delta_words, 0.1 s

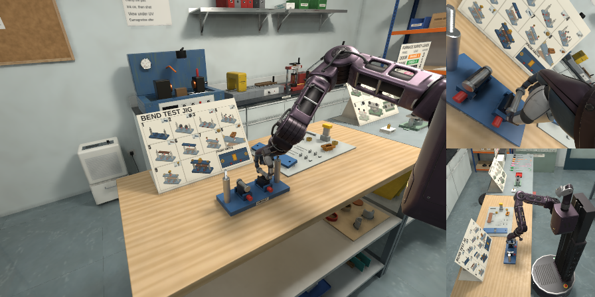R 113 391 622, 0 100 0, -47 0 88, 34, tips 12 6 104, 13 68 105, 5 38 53, -9 35 48, -18 34 43. Base. Camera 472, -3 43 90, 100 6 0

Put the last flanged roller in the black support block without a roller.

R down 9 tipaway 1 close 15t500509499i501492499m500500500r500500500l500500500 B500500500
